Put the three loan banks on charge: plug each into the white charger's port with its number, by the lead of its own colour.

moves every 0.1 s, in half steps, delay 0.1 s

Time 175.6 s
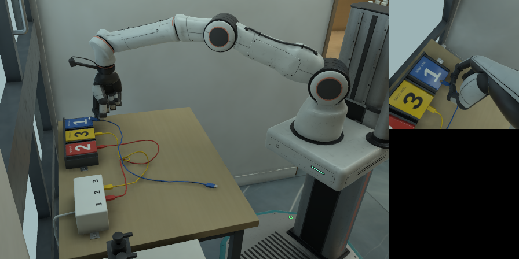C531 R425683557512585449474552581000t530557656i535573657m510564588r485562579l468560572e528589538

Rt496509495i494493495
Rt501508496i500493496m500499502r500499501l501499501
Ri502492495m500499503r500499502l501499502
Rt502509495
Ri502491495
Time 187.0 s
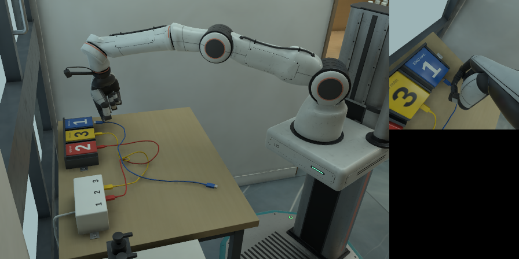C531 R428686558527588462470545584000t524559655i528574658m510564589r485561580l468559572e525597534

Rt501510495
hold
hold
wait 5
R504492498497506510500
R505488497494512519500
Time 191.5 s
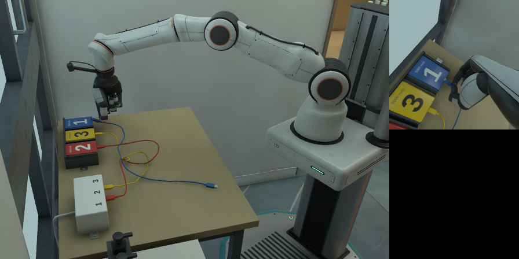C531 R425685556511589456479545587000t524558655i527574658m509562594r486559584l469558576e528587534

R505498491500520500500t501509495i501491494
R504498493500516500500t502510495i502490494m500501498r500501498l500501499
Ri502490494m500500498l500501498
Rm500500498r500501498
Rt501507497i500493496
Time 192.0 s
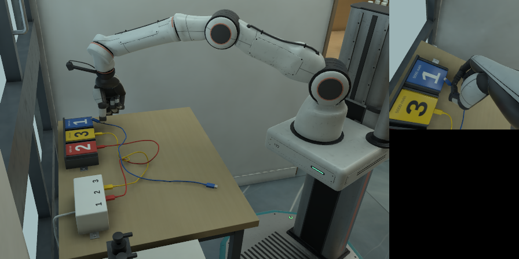C531 R425685555503589455493545589000t524559655i527574658m509564591r486560582l469559574e528585533

Ri501493496m500500501r500500501l501500501
Rt502507496m500500502r500499501
Rt502508496i502492495
Ri502491495
Rt502509495
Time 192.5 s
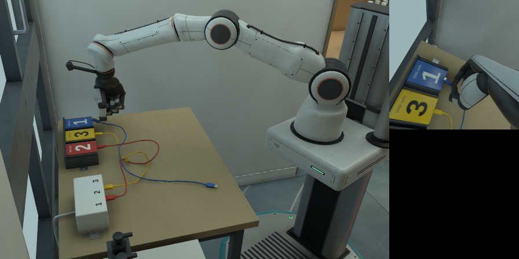C531 R425685555504589455493545589000t523559655i526574658m510563592r486560582l469559574e528586533

Rt502507496i501492495m500500499
Rt501505497i500495497m500499501r500500501l501499501
Rm500499503r500499502l501499502
Ri501494496
Rt502506497
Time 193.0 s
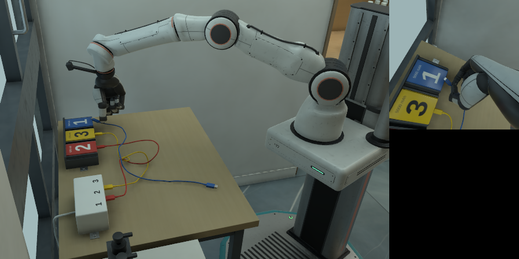C531 R425685555504589455493545589000t523558655i526574658m510562593r486560583l470558575e528586533

Rt502507497i502493496
Rt502508496m499501499r499501499l500500499
Ri502492495m500501498
R506498502501496498500t501507497i500493496r500501498l500501499
R513498506502484491500t501505498i500495497m500499500r500499500l501500500
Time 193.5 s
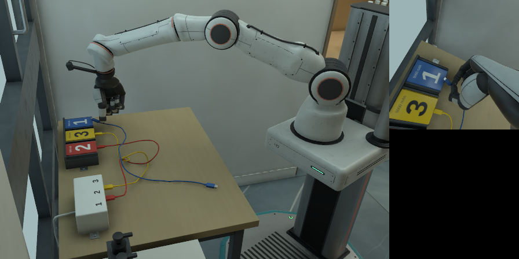C531 R425685555504589455493546589000t524558655i527574658m509563594r486560583l469558575e528586533

R518500510503474487500t501505497m500499502r500499502l501499502
R511504509502470486500i501494497l501499502
R502504507502474488500t502506497r500500501
R497502503502486494500t502507497i502493496r500500499l500501500
R498498499t502508496i502492495m500501499l500501499
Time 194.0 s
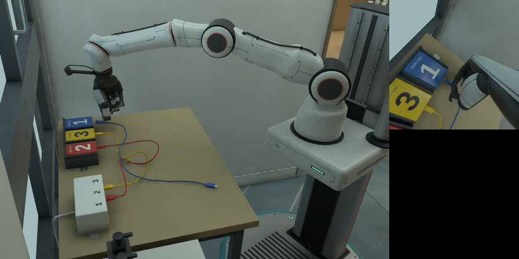C531 R428686557522589459479545587000t523558655i526574658m509562594r486559585l470557577e526594534

R498498499r500501498l500501498
R497496497i501491495m500501498r500501498
R497496497t502509495m500500498r500501498l501500498
R497496497t502510495i501490494m500500498r500501498l501501498
R497494497i502490494
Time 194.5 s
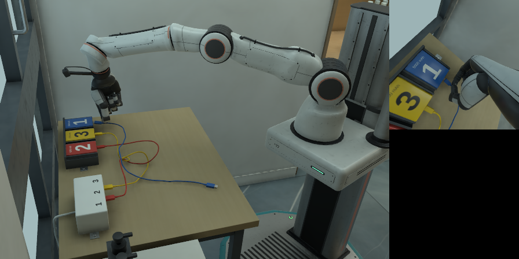C531 R427686557523589460478545587000t523558655i527574658m509563593r486560582l469558575e525597534

R497494497m500500498
Rt503511494i503489493r499500499
Ri502488493
Rt501508496i500491495m500500501r500500501l500499501
Rt501509495r500500501
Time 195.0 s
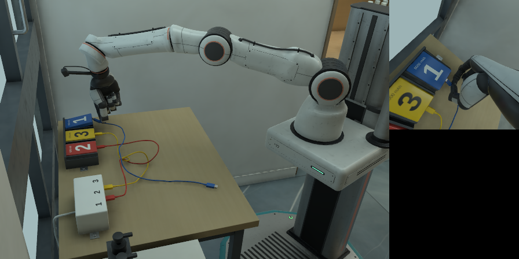C531 R426686557523589460477545587000t525559655i528574658m510563590r485560581l469559573e524599534

Rt502507496i501492495
Rt502504498i501495497m500500502r500500501l501500501
R504498501499498502500m499499504r500499502l501499502
R505498504497494503500m499499504r500499503l501499503
R505496504498494506500m500500504r500499503
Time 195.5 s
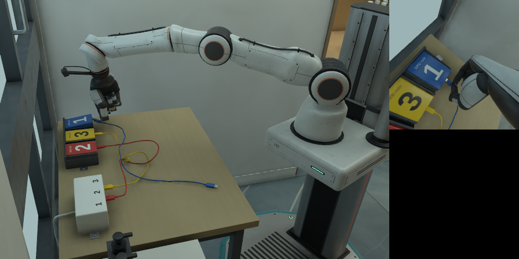C531 R426686557523589460477545586000t523559655i526574658m509563593r486560583l469558575e525598534

R505496504496494507500l501500502
R505494504496496507500t501506497i501494496
R505496504498496506500t502505497i501495497m500500502r500499501
R503496503r500499502l501499501
Ri501494496
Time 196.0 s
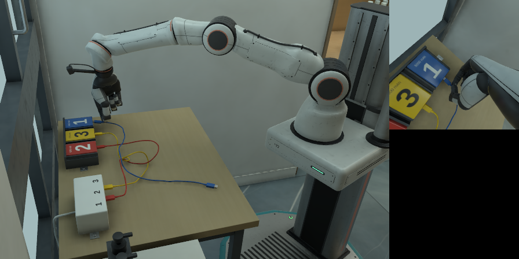C531 R427685558521589459470546583000t523559655i526574658m509562597r486559586l470557578e527590535

R502496501502500501500t502506497
Rt502507497i502493496m500500499r500501498l500501499
Rt502507496m500501497r500501497l500501498
R501498498501500498500t502508496i502492495m500501496r500501497l500501497
R501498496504500493500i501491495r499501497
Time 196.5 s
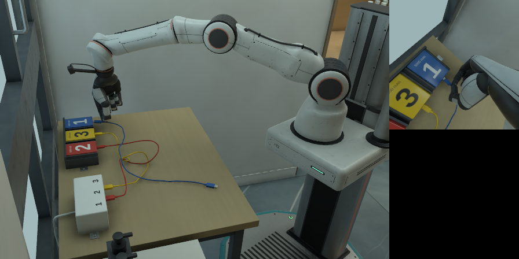C531 R427685558520589459469546584000t524559655i527574657m509562596r486559586l470557578e527589535

R500498494505500488500t502509495
R500500494505500488500t502510495i501490494r500500499
R501498496502500491500m500500501
R501494496t502509496i502491495r500500501l501500501
R501492498500498497500t502506497i501493496m499499502r500500502
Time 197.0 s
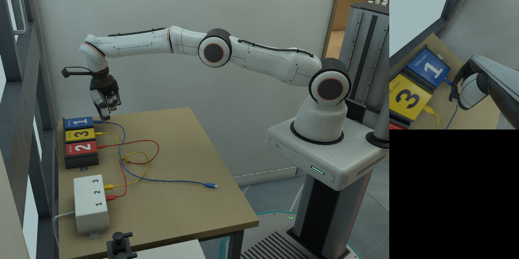C531 R427686557527588462473545585000t523559655i526574657m510563594r486559583l469558576e524601534

R502490501501496498500t502505497i501495497m499499503r500499503l501499502
R500490500500496500500m500500504r500499503l501499503
R500488500499494502500r500499503
R499492502497494503500t502506497i501494497m500500502
R497494500498496506500i501493496
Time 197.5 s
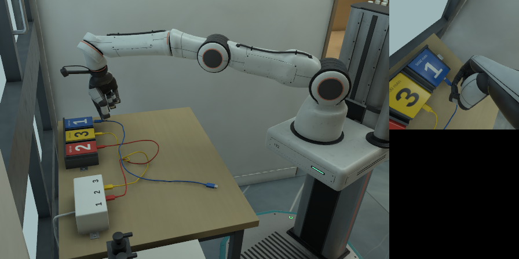C531 R427684558529588463471545584000t523558655i526574658m509562598r486558587l470556579e524604534

Rt503507497r500500499
Rt503508496i502492495
Rm500501499l500500499
Rt503509495i502491494r500501499
Rm500500499l500501499
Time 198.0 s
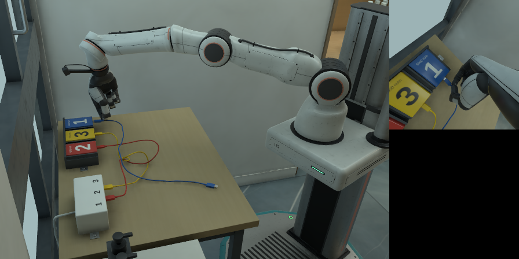C531 R427684558528588463468545583000t522558655i527574658m509562598r486558587l470556579e524600534

Rt504510495i502490494m500500499r499501499
Rt504511494m500500499r499500499l501501499
R498496499497498500500i502489493m500500498r500500498
R498496499490500502500t503512494i501488493l501500499
R498498499485502503500t504513493l500500499
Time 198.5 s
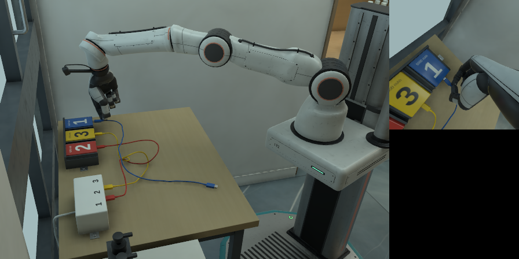C531 R427684558528588462468546583000t522558655i528574658m509562596r486559586l470558578e524601535

R499498502482500503500i503488492m500500499l500500499
R500500500485502503500t505514492i503487491r499501499
R500498500493508502500t505515492i503486491m500501498r499501498l501500499
R501496498502512501500
R504500498504512501500t505516491i503485490l501501499
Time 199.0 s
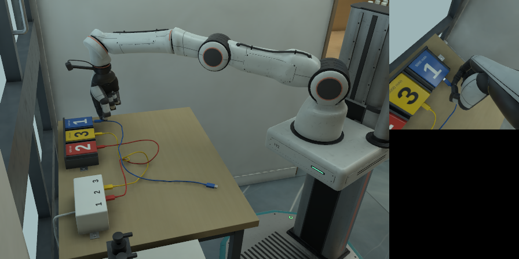C531 R426684558525583451469555578000t521559655i526574658m509563594r486559584l469558576e525605539

R503500497504510501500m500500499r500501499
Rt506517491i504484490l500500499
Rt505517490i502483489m500500499r500501499l500500499
Rt505518490m500500499r500501498
Rt506518489i504482488m500500499l501501499
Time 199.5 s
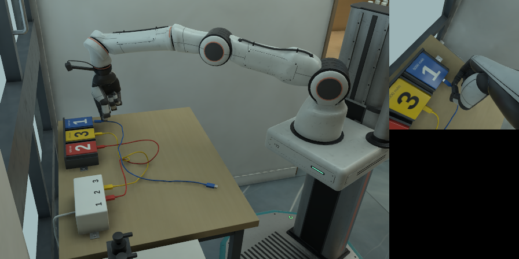C531 R426685558522585452475553581000t521559655i526574658m509563592r486560582l469558575e525601538

R501496498t505519489m500500498
Rt506520488i504481487r500500499l500500499
Rm500501499l500500499
Rm500501499r500501498
hold
R504498498500502500500
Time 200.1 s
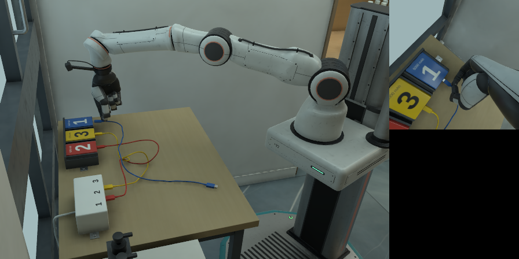C531 R426685558522585452475553581000t521559655i526574658m510564590r486561580l469559573e525601538

R507500498
R505500497500500500500t506518490i504483489m500500499l500501499
R503500497t505514493i503487492m500500498r499501498
R500500497t504510495i502490494
R500498497r499500499
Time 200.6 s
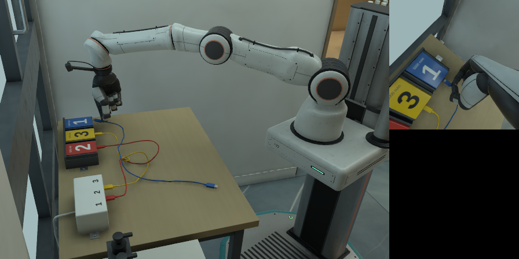C531 R427685558522585452475553581000t521559655i526574658m510564589r486562579l468560572e525600537

R500494500m500500501
R500492500r500500501
R500490500499500502500
R500490500
R500492503500500503500
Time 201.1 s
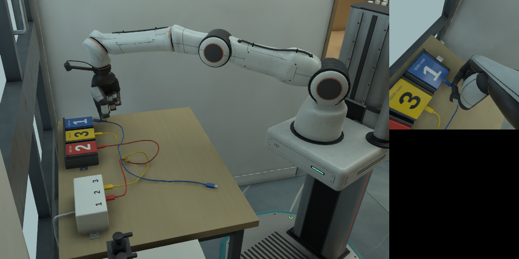C531 R426684558521585451475553581000t521559656i526574658m510564589r485562579l468560572e525601537

hold
R502496501499500502500
hold
R503498500
hold
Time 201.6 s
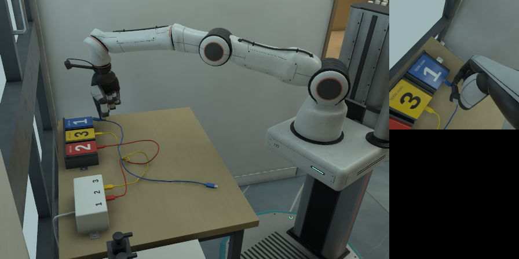C531 R425684558520585451475553581000t521559656i526574658m510564589r485562579l468560572e525601538

hold
R503496500502500501500
R509496502507504504500
R517496501512508505500
R524494502518514507500t505512493i503488492
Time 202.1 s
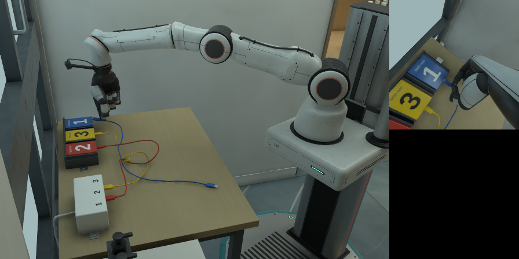C531 R426684558519586452475551582000t521559656i526574658m510564589r485562579l468560572e526596537

R526496504521520510500t505514492i503486491
R524498502520524507500t505516491i502484490
R520504501517526504500t503518490i500483489
R516506500516528503500t505520488i503481487
R514508499514530502500
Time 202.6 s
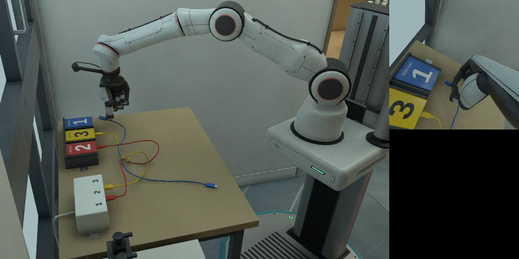C531 R430685560505593465490536593000t521559655i527574658m510564589r485562579l468560572e531578532

R516508500516530500500
R514508502514530499500t506520488
R514508499514530499500
R514508502515530497500
R516508500514530496500
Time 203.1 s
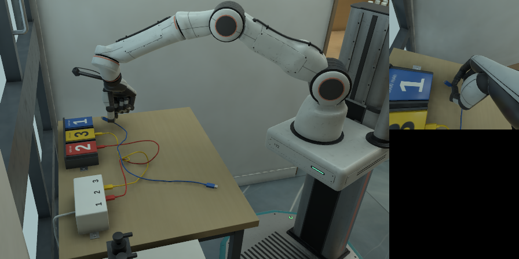C531 R433687561496597477516523596000t521559655i527574657m510564589r485562579l468560572e530578528

R514508499512530495500
R511508499512530495500
R508512499512528492500
R505514497511528491500
R501516496509528489500t506518489i504482488l501499501
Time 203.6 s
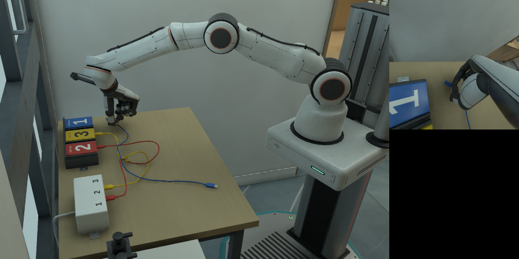C531 R436690562495599491544511589000t521559655i527574657m510564589r485562579l468560572e526588525

R498514496506524490500t505517490i503484489m500500501r500499501
R501512496504518493500t505516491i503485490l501499501
R506510500t505514492i503487491m499499502r500499501l501499502
R507506504500498497500m499499503r500499502
R509500508501492498500t505513493i502487492
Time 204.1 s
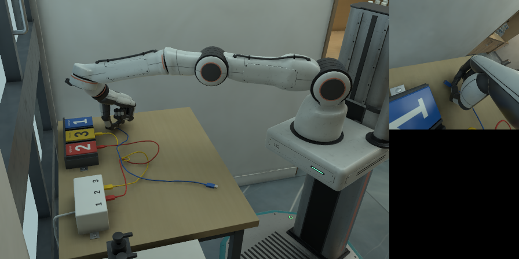C531 R436694562501600497560502580000t521559655i527574657m509564590r486561580l469559573e521612524

R509500508500490500500t505512494i503489493m500501500r500500499l501501500
R508498506i500489493m500501498r500501498l501501499
Rt503513493i497489493
Rt504514492i500486491m500500498l500500499
R501498498500498500500t505515492
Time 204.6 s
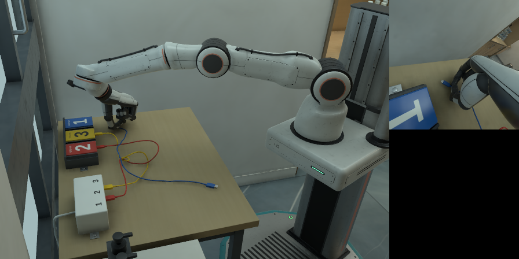C531 R437694563502600497556502583000t521560654i527574657m509564590r486561581l469559573e522605524

Ri503484490m501500500
Rt506516492m500500501l501500500
R503496500t506516491i504483489
Rt506517491
hold
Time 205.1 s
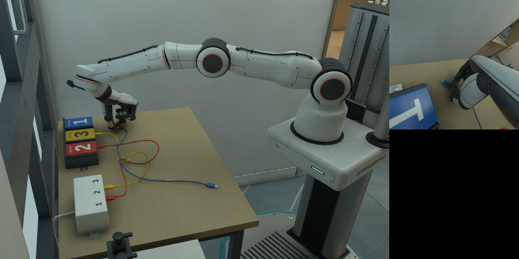C531 R437694563502600497555502583000t521560654i527573657m509564590r486561580l469559573e522605524

R503498500t505512493i503487492m500499503r500499502l501499502
Rt504501497i501499496m500501506r500500505l502497504
Rt503490500i499510499m500499512r500497511l501496508
Rt503488501i499512500m500499510l501498509
Rm500499507l500500506
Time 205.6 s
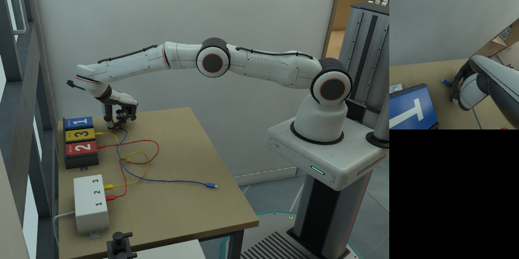C531 R437694563502600497555502583000t523557653i527576655m509563597r486559586l470556578e522605524

Rt500496501m500500503r500500503l500501504
Rm500500502r500500502
Rm500500502
hold
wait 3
R503494500505500507500
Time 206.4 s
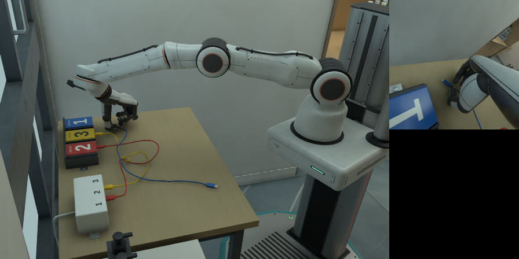C531 R437694563502600497555502583005t524548655i526586656m509562605r486557593l470556585e522605524

R504490498508498515500
R507486495510496519500
R510486495512494523500t500501500
R510484495515494529500
R508484494513494524500
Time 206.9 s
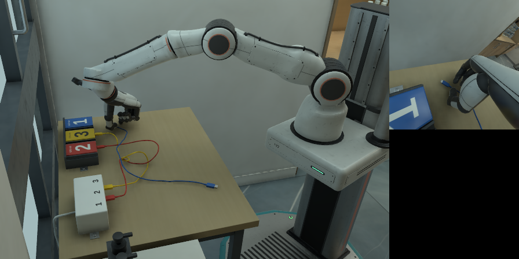C531 R437693563488599504553503585004t524548655i526586656m509562605r486557593l470556585e526587522

hold
R503496500
R502498501500502500500
hold
hold
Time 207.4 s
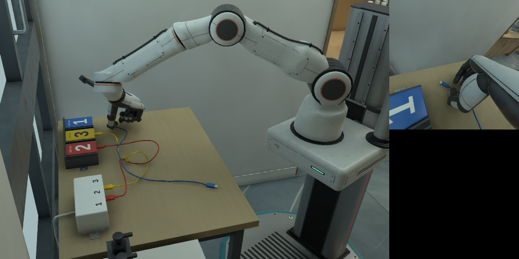C531 R437691563477597510551503586004t524549655i526586656m509562605r486557593l470556585e529578520

R501508498500502500500
R498518499500504500500
R498520499500504500500
R498512499
R501506498
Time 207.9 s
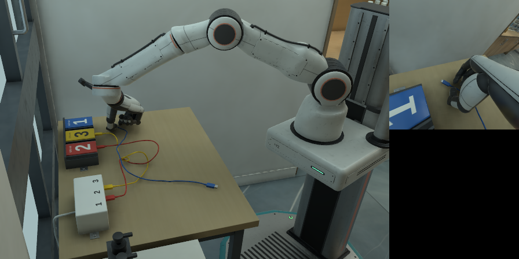C531 R437694563478597510553503585004t524549655i526586656m509562605r486557593l470556585e528582520

R503500500
Rt501501500l501500499
Rt501503499i500497499m500500496r500500497l501500497
Rt501506497i500494497m500499495r500500496l501500496
Rt502511495i502488495r500500496
Rt502516493i503485493m500500495r500500496l501500496
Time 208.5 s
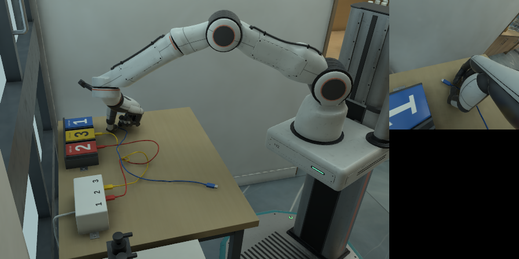C531 R436695563478597510553503585000t525552653i526583655m509562602r486557591l470556582e527583520

Rt501513494i502487494m500500495r500500496
Rt498494504i498504505m499500506r500500505l500500504
Rt499498504i499501505
Rt499500503i499500504
Rt500503501i500501502m500501502
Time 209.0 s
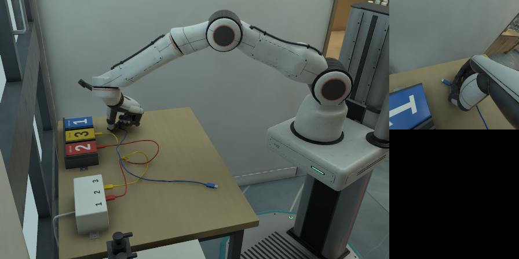C531 R436695563477597510553503585000t525556654i526577655m509561603r486557592l470556583e528582520

Rt500504500i500502500
Rt500504500
Rt500504500
Rt500504500
Rt501504497i501494497m500500499r500500499l500500499
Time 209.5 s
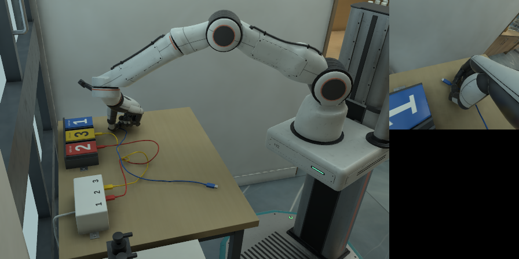C531 R436695563478597510553503585000t525561654i526579657m509562605r486557593l470556584e527583520

Rt501511493i502487493m500500496r500500496l500500496
Rt503517489i504481489m500500495
Rm500500495r500500496l501501496
Rt502516491i503484491m500500495r500500496l501501496
R503496500497496500500t503517490i504482490m500500496r500500496
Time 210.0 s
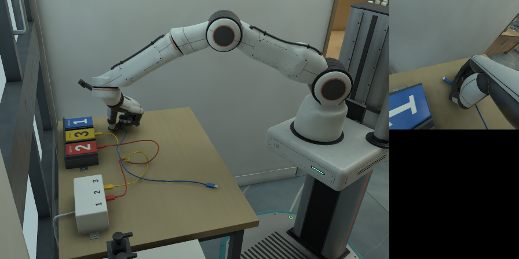C531 R436695563478597510553503585000t525561654i526578656m509562600r486557589l470556580e527583520

R502488501492482501500m500500496r500501496l500501497
R499480502489470501500i504483490m500500496r499501496l500501497
R497472500487466500500m500500496r499501496l500501497
R494470498486464498500t503519489i504482489m500500496r499501497l500501497
R490470497486464498500m500501496r500502498
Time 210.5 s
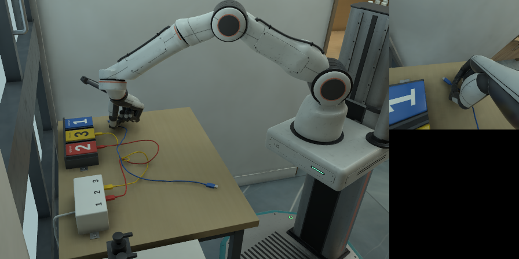C531 R436692563477597499536510593000t525561655i526578657m509562593r486558583l470558575e531575522

R487472497486464498500r500502498l500501498
R485476496487466497500m500502498
R483480496488466495500r499502499
R481484494487464494500
R483490496487464494500
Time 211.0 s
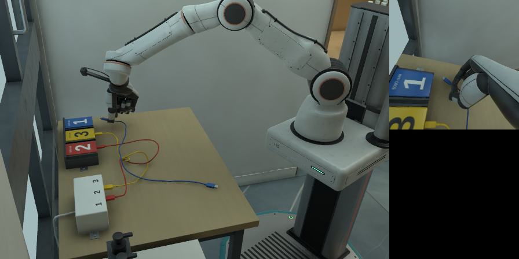C531 R432686560485597480504521598000t525561655i526578657m509564589r486560580l469559572e535569527

R487492497487466494500
R490494497487466494500
R491496498488466492500
R494498500490472494500
R499498502494484498500
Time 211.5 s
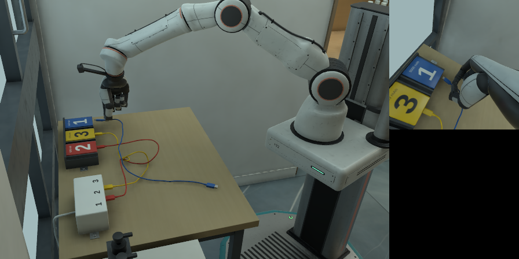C531 R428685558501594466474533591000t525561655i526578657m509564589r485561580l469559572e534573531

hold
R503498500t502516491i503484491r500501499
Rt501512493i502488493m500500499r500501498l500501499
R503498500502500501500t501509495i502491495
R503498497509498502500r500500499
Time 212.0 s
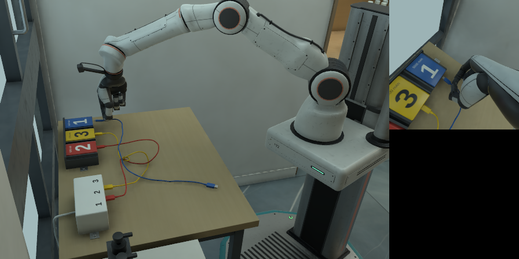C531 R428685558505593464468536588000t525561655i526578657m509564588r485562579l469560572e534574533

R504496495514496502500l501499501
R501496493521494502500t501511494i502489494m500500501r500500501
R501496493523494504500t501509495i502490495
R501496493525494505500t501511494i502489494
R502496494523494504500t500509495i501490495
